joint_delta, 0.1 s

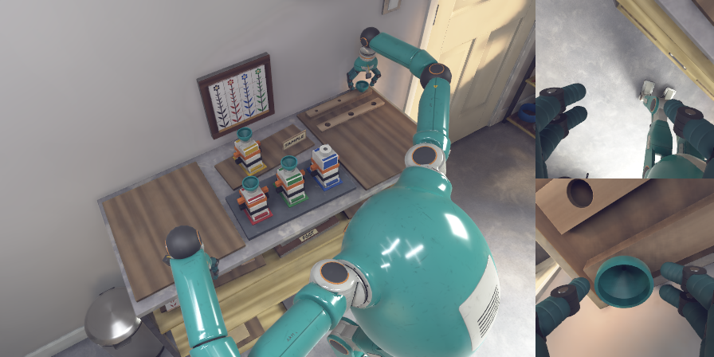R joints 107 97 -84 62 100 -83 -53, 525 -634 69, 10 -11 -99, 73 68 0, 64, tips 0 -41 145, 12 40 147, -12 40 147. L joints 112 121 -60 120 -62 104 -42, 338 416 181, 0 0 -100, 28 -96 0, 70, tips 0 45 145, 12 -43 147, -12 -43 147. Torso joints 375. Base. Camera -110 589 1117, 46 -45 -77, -76 -64 -8

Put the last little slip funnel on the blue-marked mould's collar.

R500500500501500500501496t500504500i500496500m500496500 L500500500500500500500501t500501500i500500500m500500500 B500500500
